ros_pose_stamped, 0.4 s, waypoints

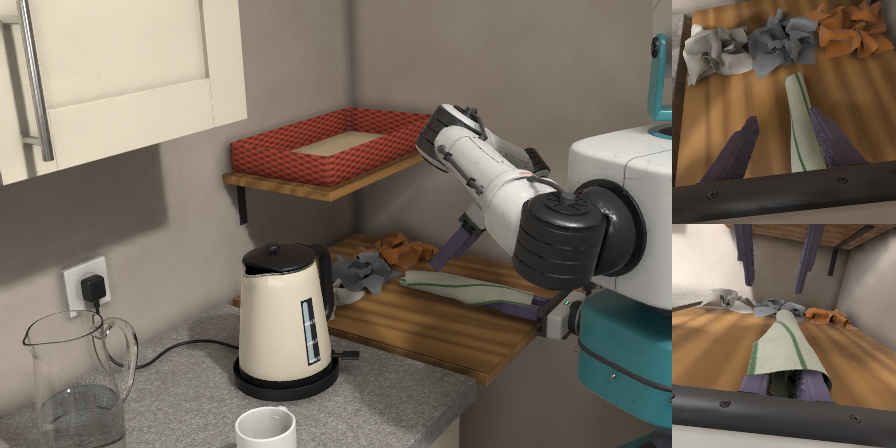R 536 -87 19, 91 40 -1, 40 -91 0, 25. L 604 -28 98, 57 25 -78, 40 -92 0, 70. Base. Camera -550 855 672, 83 -45 -33, -49 -87 -4
right_pose: {position: {x: 0.5365, y: -0.0869, z: 0.0189}, orientation: {x: -0.694, y: -0.148, z: -0.690, w: 0.145}}
right_gripper: {position: 0.0245}
left_pose: {position: {x: 0.6042, y: -0.0275, z: 0.0984}, orientation: {x: -0.923, y: -0.193, z: -0.325, w: 0.068}}
left_gripper: {position: 0.0701}
base: {forward: 0.0000, left: 0.0000, turn_left: 0.000}

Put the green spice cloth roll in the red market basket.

right_pose: {position: {x: 0.5364, y: -0.0867, z: 0.0191}, orientation: {x: -0.693, y: -0.147, z: -0.690, w: 0.145}}
right_gripper: {position: 0.0228}
left_pose: {position: {x: 0.6019, y: -0.0563, z: 0.0636}, orientation: {x: -0.915, y: -0.191, z: -0.348, w: 0.074}}
left_gripper: {position: 0.0717}
